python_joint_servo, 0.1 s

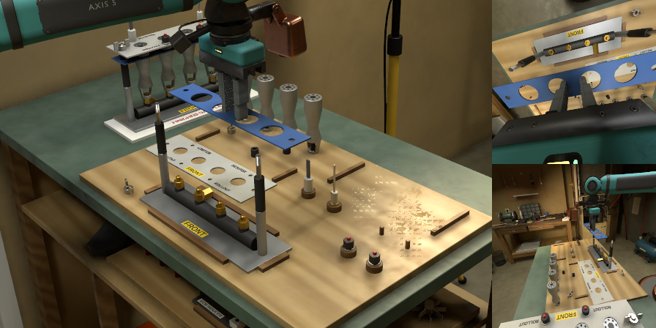R joints 5 3 84 0 93 -19, 688 -55 1076, 0 0 -100, -23 97 0, 22. Camera 218 -1101 1608, 37 79 -48, 89 -44 -5
arm.servo_j([0.087, 0.060, 1.461, 0.000, 1.616, -0.324])
arm.gripper.move(0.022)

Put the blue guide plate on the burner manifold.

arm.servo_j([0.076, -0.012, 1.534, 0.001, 1.620, -0.313])
arm.gripper.move(0.000)
